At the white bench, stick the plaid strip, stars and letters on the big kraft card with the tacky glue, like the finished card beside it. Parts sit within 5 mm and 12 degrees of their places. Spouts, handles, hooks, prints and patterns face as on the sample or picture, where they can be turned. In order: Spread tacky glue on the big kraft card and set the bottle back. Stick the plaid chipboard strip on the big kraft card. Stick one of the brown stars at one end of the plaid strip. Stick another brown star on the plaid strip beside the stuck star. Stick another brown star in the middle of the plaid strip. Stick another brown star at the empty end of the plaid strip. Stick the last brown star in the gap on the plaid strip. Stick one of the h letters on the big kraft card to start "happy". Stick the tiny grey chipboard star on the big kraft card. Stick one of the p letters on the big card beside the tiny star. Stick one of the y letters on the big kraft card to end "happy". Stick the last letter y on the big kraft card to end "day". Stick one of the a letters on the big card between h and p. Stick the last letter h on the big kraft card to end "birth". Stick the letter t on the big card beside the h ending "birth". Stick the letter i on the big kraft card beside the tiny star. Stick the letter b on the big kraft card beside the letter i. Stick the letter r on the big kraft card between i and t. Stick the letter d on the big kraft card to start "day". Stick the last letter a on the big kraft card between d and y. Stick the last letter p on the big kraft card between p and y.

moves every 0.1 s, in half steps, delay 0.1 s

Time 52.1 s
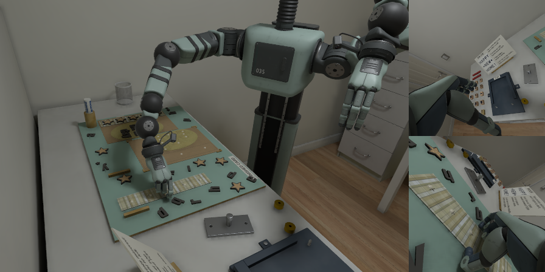C530 R475641412499600500547500412031t513510592i513569592m505537557r492534552e471559495 L578557384500600499553501585081t513510603i518411604m503411605r489410602e650513436

R500476503
R502472504m500500498r500500498e496492505
R500468503m500500498e498488503
R500474503e500488500
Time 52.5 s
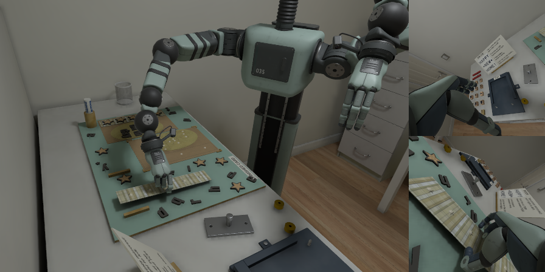C530 R475635412499600499547499412031t513510592i513569592m505537555r492534550e469556496 L578557384500600499553501585081t513510603i518411604m503411605r489410602e650513436

R500482503m500501498r500501498e501492498
Re502498497
hold
hold
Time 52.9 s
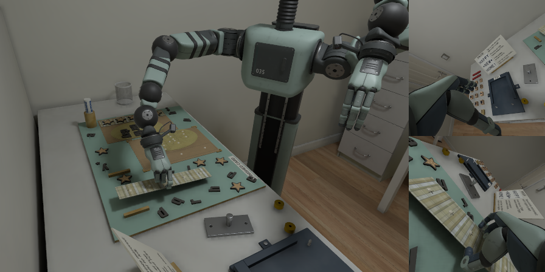C530 R474633412499600499547499412031t513510592i513569592m505538553r492535548e469555497 L578557384500600499553501585081t513510603i518411604m503411605r489410602e650513436

Rr500501499
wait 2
R499500504
hold
R499500504
hold
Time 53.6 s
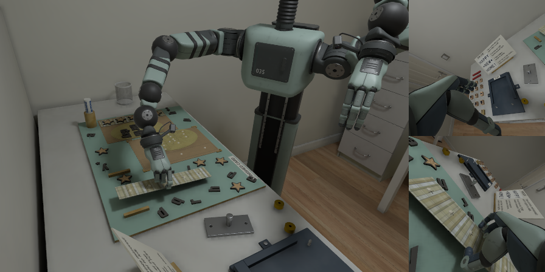C530 R474633413500600499547499412031t513510592i513569592m505538553r492536547e469555497 L578557384500600499553501585081t513510603i518411604m503411605r489410602e650513436

hold
hold
R504498521
R506498542
R507498563
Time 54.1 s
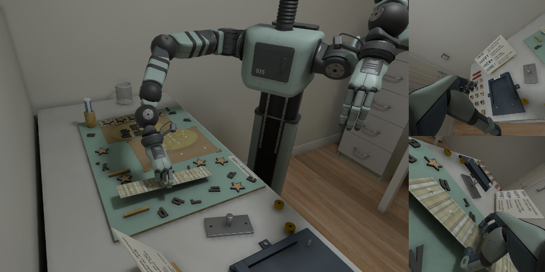C530 R475633417499600499547499412031t513510592i513569592m505538553r492536547e466554501 L578557383500600500553501585081t513510603i518411604m503411605r489410602e650513436

R512498580e464494563
R516500595e461496578
R516500608e465492586
R515500612e469494594
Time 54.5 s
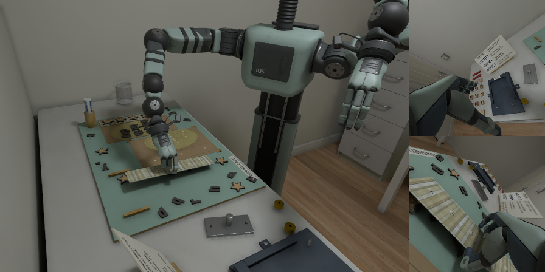C530 R477634433499600499547499412031t513510592i513569592m505538553r492536547e459552513 L578557384500600499553501585081t513510603i518411604m503411605r489410602e650513436

R519500607e477498590
R518502599e484502583
R516504585
R511514558
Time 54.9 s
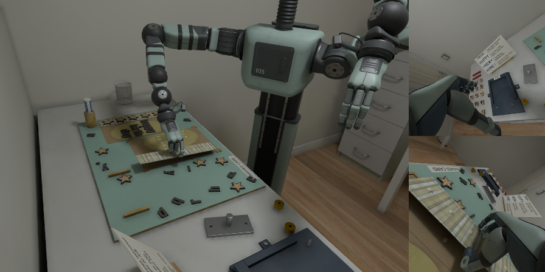C530 R481634456499600498547499411031t513510592i513569592m505538553r492536547e453551534 L578557384500600499553501585081t513510603i518411604m503411605r489410602e650513436

R504522531
R502528514
R502526504
R502520501
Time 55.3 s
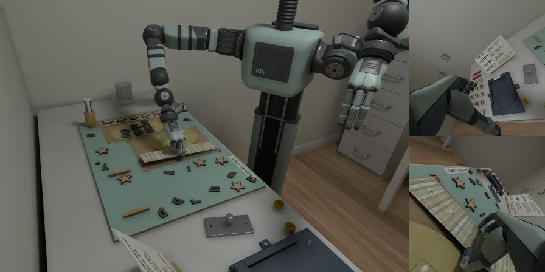C530 R482639462499600499547499412031t513510592i513569592m505538553r492536547e453553540 L578557384500600499553501585081t513510603i518411604m503411605r489410602e650513436

R500512500
hold
hold
R502500501
hold
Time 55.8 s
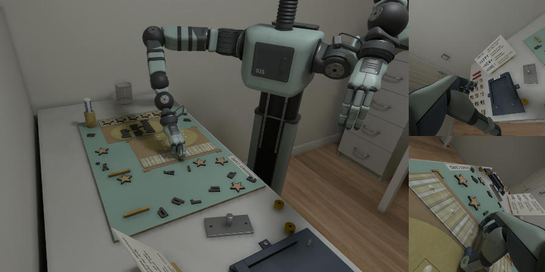C530 R482642462499600499547499412032t513509592i513570593m505538553r492536547e453554539 L578557384500600499553501585081t513510603i518411604m503411605r489410602e650513436

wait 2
Rt500503500i500496500
Rt500501500i500499500
Rt501499501i500501501
Rt500499501
Rt501498502i500502502
Rt501498503i500502503
Rt501497503i500502503
Rt500496503
Ri500503502
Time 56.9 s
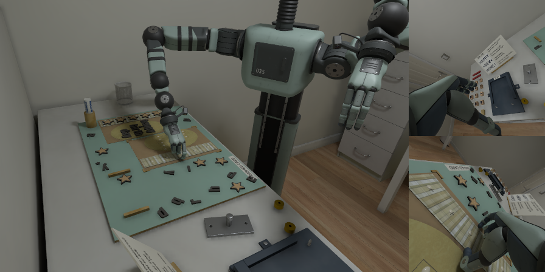C530 R482641461499600499547499412033t514508594i513571595m505538553r492536547e453554539 L578557384500600499553501585081t513510603i518411604m503411605r489410602e650513436

Rt499496502
R499500504
R498490506t499496501
R488482506500504500500i500501500
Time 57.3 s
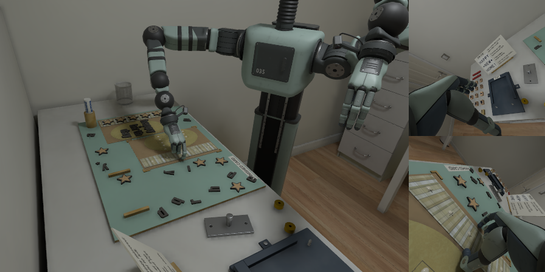C530 R482640461499600499547499412036t513507596i513573597m505538553r492536547e453554539 L578557384500600499553501585081t513510603i518411604m503411605r489410602e650513436

R470480503500512500500t500498500i500500499
R448486503500520500500t500500499m500499504r500499504
R426492504500528500500t500501499m500500505r500498505
R412496503500534500500m500500505r500498506
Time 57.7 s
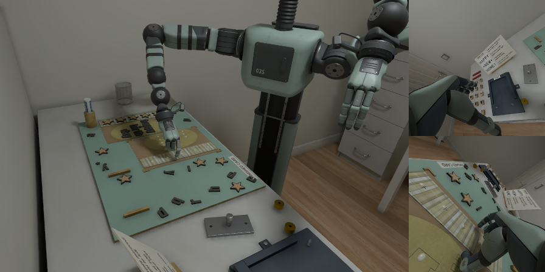C530 R473637462499600499536500407038t513505596i513573596m505537555r492535549e453553544 L578557384500600499553501585081t513510603i518411604m503411605r489410602e650513436

R405498503500536500500m500500505r500499505
R404498505500536500500m500499504e500508513
R404498505500538500500m500499503r500500502e501510506
R404498505500538500500m500500502
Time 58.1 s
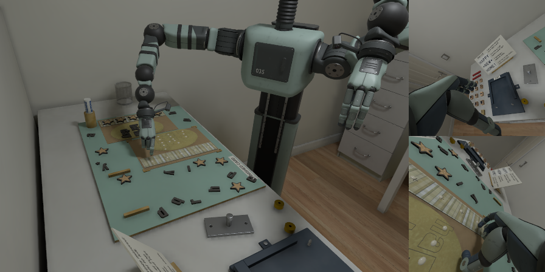C530 R452637463500600500510500400037t512505595i513573596m505537561r492534555e453554547 L578557384500600499553501585081t513510603i518411604m503411605r489410602e650513436

R402496503499538502500
R406498504499536502500
R408498503500536500500
R415498503500534500500
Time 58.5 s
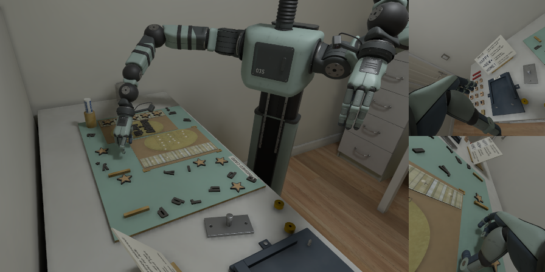C530 R430637464500600499481499402037t512505595i513573596m505537562r492534555e453554545 L578557384500600499553501585081t513510603i518411604m503411605r489410602e650513436

R423496502500530503500
R440496502500524503500
R456498504500518500500
R470498503500512500500
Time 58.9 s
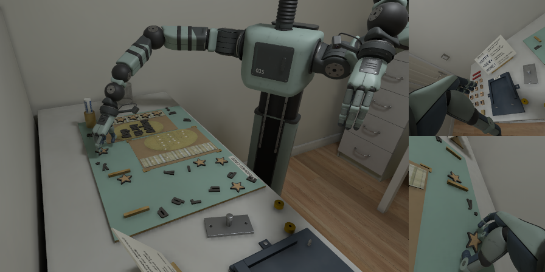C530 R414637464500600500461500408037t512505595i513573596m505537562r492534555e453555541 L578557384500600499553501585081t513510603i518411604m503411605r489410602e650513436

R480498500499508502500
R489498502499506502500
R496498502
hold
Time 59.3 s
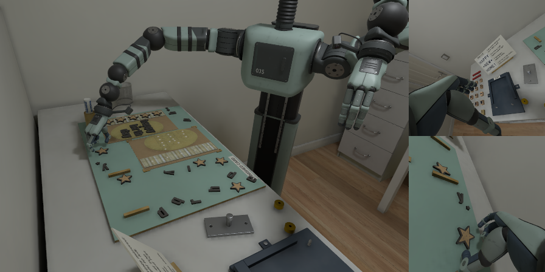C530 R410637464500600499456499410037t512505595i513573596m505537562r492534555e453555539 L578557384500600499553501585081t513510603i518411604m503411605r489410602e650513436

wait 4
R503496500
hold
hold
hold
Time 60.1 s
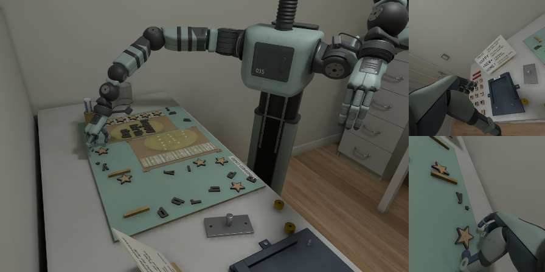C530 R410636464500600499456499410037t512505595i513573596m505537562r492534555e453555539 L578557384500600499553501585081t513510603i518411604m503411605r489410602e650513436

R503504502t500503497i500497496
R503508502t500506495i500493495
R502510501t501509495i501491496
R502512501t501506498i500496499
R502512501i501496500
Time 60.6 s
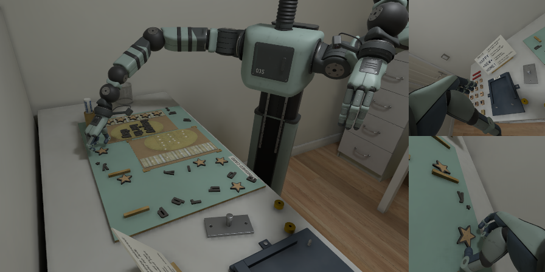C530 R410639464499600499456499410026t513512591i513566591m505537562r492534555e453556539 L578557384500600499553501585081t513510603i518411604m503411605r489410602e650513436

R503510500t500501500
R504508501t500509498i501490497m500500498r500500499
R503508502t500501500i500499500m500499500r500500501
R502506501t500503499i500496499r500501500
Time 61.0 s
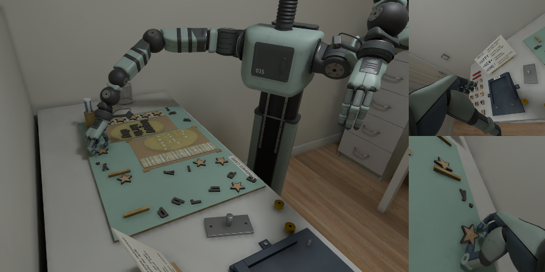C530 R410641464499600499456499410018t513518590i514559590m505537561r492534555e453557538 L578557384500600499553501585081t513510603i518411604m503411605r489410602e650513436

R502504501t500498500i499504501m500500501r500500501
R502504501t500499500
hold
R502500501
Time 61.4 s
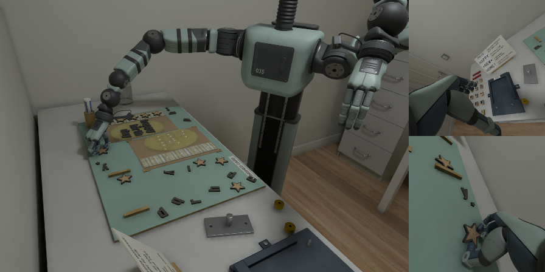C530 R410642464499600499456499410020t513517590i514561591m505537562r492534556e453558537 L578557384500600499553501585081t513510603i518411604m503411605r489410602e650513436

hold
Ri500501501
Ri500502501
Rt501501500i500499501
Rt501505500i500496501
hold
Ri500495500
Rt500502500i500495500
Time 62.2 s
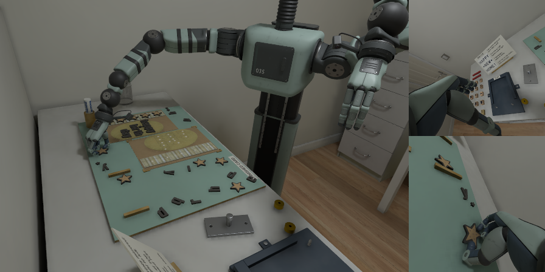C530 R410642464499600499456499410014t514521590i514558591m505537562r492534556e453558537 L578557384500600499553501585081t513510603i518411604m503411605r489410602e650513436

Rt500502500i500495500
Rt500498500i500499500
Rt500501499i500498499m500500499r500500499
Rt500504498i501496498m500500497r500500497
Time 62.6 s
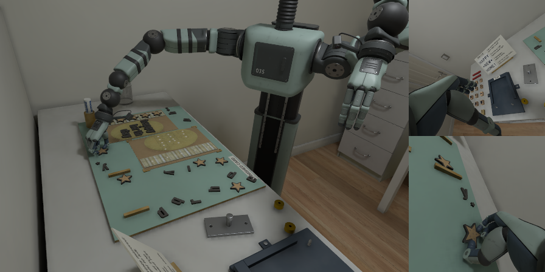C530 R410642464499600499456499410013t514521591i514556592m505537562r492534556e453558537 L578557384500600499553501585081t513510603i518411604m503411605r489410602e650513436

Ri501495498
Rt501506498i501494498m500500497
R502494501i501493498m500500497r500500498
R502488501r500500498
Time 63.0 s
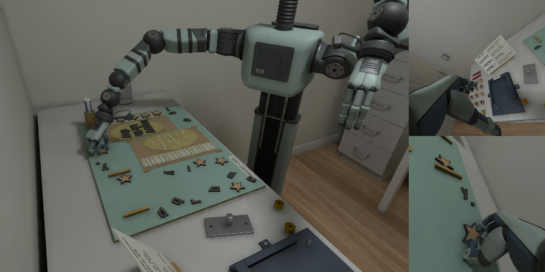C530 R410642464499600499456499410012t515522590i515556591m505537559r492534553e453558537 L578557384500600499553501585081t513510603i518411604m503411605r489410602e650513436

R502478501m500500497r500500498e498496503
R502474501t500505498i501494498r500500498e498498506
R502476501t499502499i500496499m500500498r500500498
R502482501i500497499m500501499r500501498
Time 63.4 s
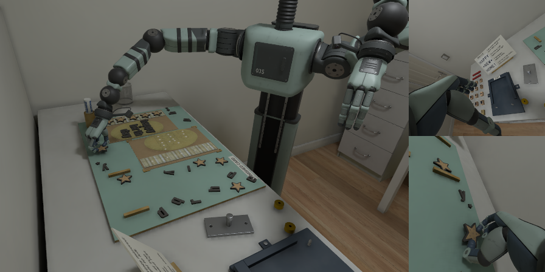C530 R410639464499600499456499410012t515522590i515556592m505537556r492534550e453556539 L578557384500600499553501585081t513510603i518411604m503411605r489410602e650513436

R502488501r500501499
Rm500500501
hold
hold
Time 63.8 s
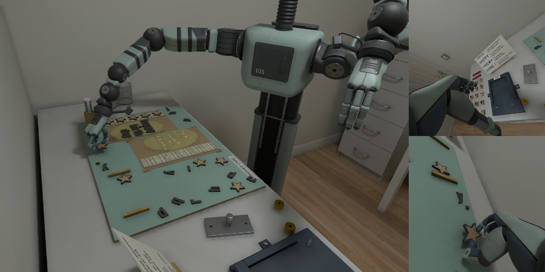C530 R410637464499600499456499410012t514522591i514556592m505537555r492535549e453556540 L578557384500600499553501585081t513510603i518411604m503411605r489410602e650513436

R520498497500508500500
R539498492500520500500
R558498486500532500500
R575498481500540500500
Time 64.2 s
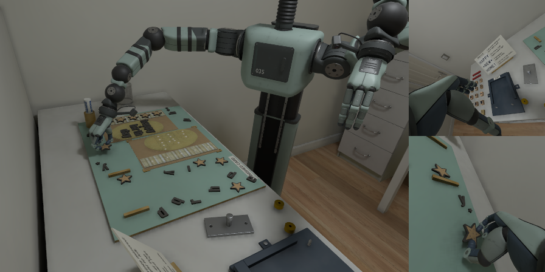C530 R417637462500600499444499417012t514522591i514556592m505537556r492535549e453555541 L578557384500600499553501585081t513510603i518411604m503411605r489410602e650513436

R590498478503548500500r500500501
R599498475503554500500t500503499i501495498r500501500
R603496473500556500500m500500499
R602496475500556500500t500504498i501494497m500501498r500501498e524508395
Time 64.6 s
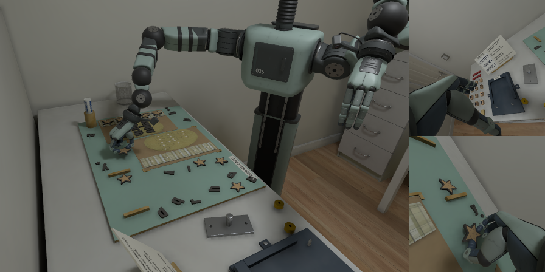C530 R438637457500600500417500445012t514522591i514556592m505537556r492535549e454553529 L578557384500600499553501585081t513510603i518411604m503411605r489410602e650513436

R595496477500552500500t500505498e531508383
R582498482500546500500i501493497m500501498e546494387
R560502488499536502500t500506498e544488406
R539508492500524503500e539490432
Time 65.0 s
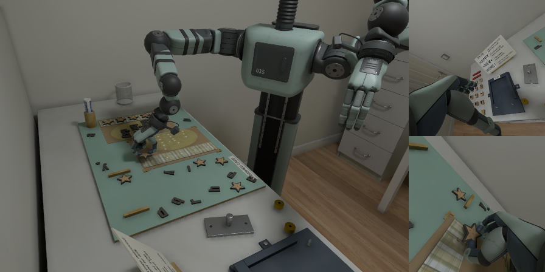C530 R455637452500600499404500472013t514522591i514556591m505538553r492536548e460554511 L578557384500600499553501585081t513510603i518411604m503411605r489410602e650513436

R520514497500514500500t500504498i501495498e524498458
R507518500t500502499i501497499m500499501e513502480
R502518504m500499502r500500501e507502488
R500512503i500497499e506498492
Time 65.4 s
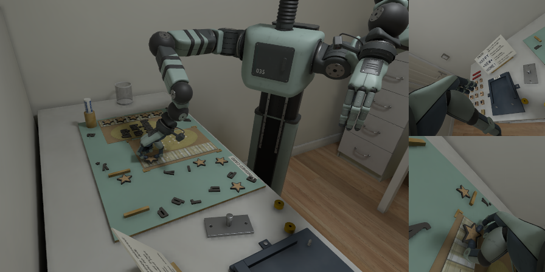C530 R459640451500600499402499481013t514522591i515556592m505538554r492536548e466552501 L578557384500600499553501585081t513510603i518411604m503411605r489410602e650513436

R500506503m500500502r500499502
hold
hold
hold
hold
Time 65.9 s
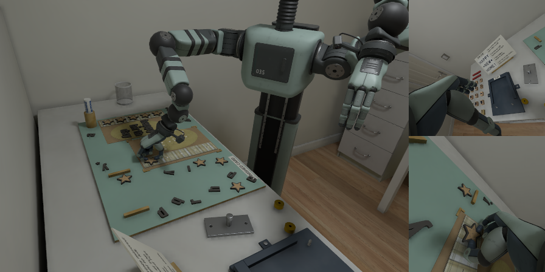C530 R459641451500600499402500481012t514522591i514556592m505537556r492535550e466552500 L578557384500600499553501585081t513510603i518411604m503411605r489410602e650513436

hold
R498500503
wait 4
Rt500501500i500499500
Rt500499500i500501500
hold
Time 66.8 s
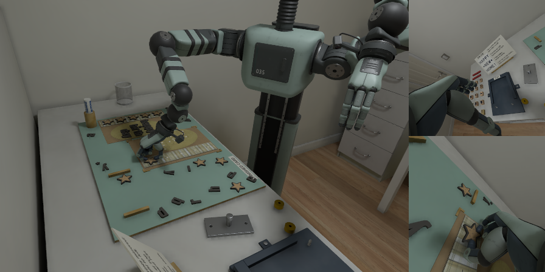C530 R458641451500600499402500481013t514522591i514556592m505537556r492535550e466552501 L578557384500600499553501585081t513510603i518411604m503411605r489410602e650513436

Rt500499500i500501500
Rt500498500i500502500
Rt500496500i500503500
Ri499504500m500500501r500500501
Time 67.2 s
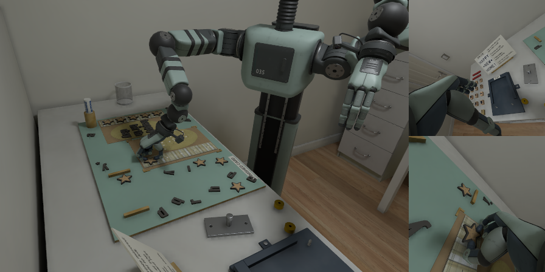C530 R458641451500600499402500481016t514519591i514558592m505537556r492535550e466552501 L578557384500600499553501585081t513510603i518411604m503411605r489410602e650513436

Rm500500502r500500502
hold
R502496501i500501500
R500488500
R497478498m500499502r500499501e504482495
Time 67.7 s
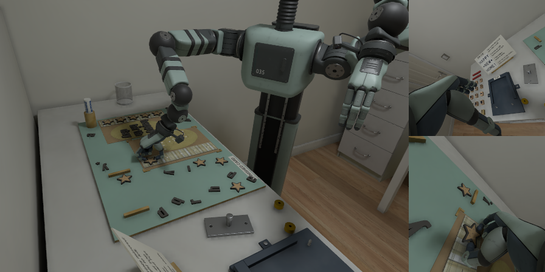C530 R458641451500600499402500481020t514517591i514561592m505537558r492535551e466552501 L578557384500600499553501585081t513510603i518411604m503411605r489410602e650513436

R488478483500496500500t499501500m500499503r500499503e508476489
R477484460500490500500m500499503e511484486
R463492439500486500500m500500503
R454496425500482500500r500500501
